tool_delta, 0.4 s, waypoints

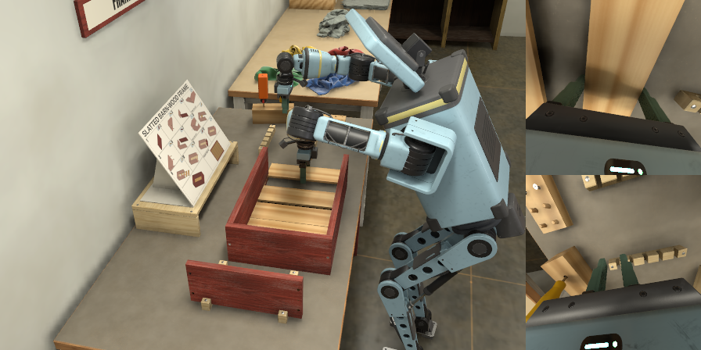R 63 987 2021, 0 100 1, -24 1 -97, 24. L 125 1098 1683, 0 100 1, 23 -1 97, 91. Base. Camera 1117, -2 55 84, 100 3 0

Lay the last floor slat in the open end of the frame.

R500500500 L500482499500500500486 B500500500
